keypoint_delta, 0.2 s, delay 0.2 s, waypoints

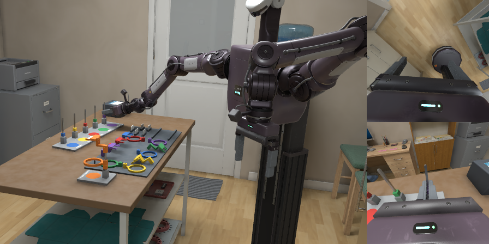R -403 580 2109, -90 30 32, 34 1 94, 4. L 207 389 974, 0 100 0, -53 0 85, 110. Base. Camera 661, 1 28 96, 100 -5 0

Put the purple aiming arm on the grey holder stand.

R500500499496502486507501518 L501500500499499500499500500 B500500500
